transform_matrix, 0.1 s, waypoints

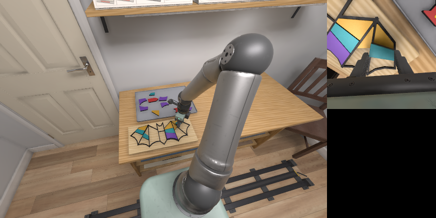R 418 -83 55, 0 0 -100, 74 -67 0, 52. Base. Head -14 50. Camera 6 132 726, 62 -15 -77, -23 -97 0
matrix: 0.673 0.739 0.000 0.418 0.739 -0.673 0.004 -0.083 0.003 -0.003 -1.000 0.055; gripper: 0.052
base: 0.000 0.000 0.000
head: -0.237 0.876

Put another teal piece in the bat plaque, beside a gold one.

matrix: 0.673 0.739 -0.004 0.412 0.739 -0.673 0.001 -0.092 -0.002 -0.004 -1.000 0.050; gripper: 0.042
head: -0.250 0.875
